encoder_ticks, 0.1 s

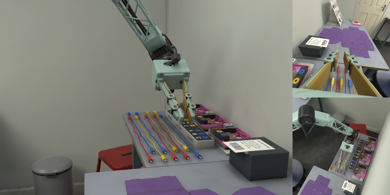R joints -32 61 76 -48 87 -35, 837 201 132, 0 -87 -50, -100 0 0, 20. Torso joints 115. Base. Camera 550 -659 385, 19 96 -21, 98 -19 0
1689,2746,2910,1503,3033,1644,20,115,0,0,2048

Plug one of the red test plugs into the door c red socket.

1689,2747,2909,1503,3034,1644,20,93,0,0,2048
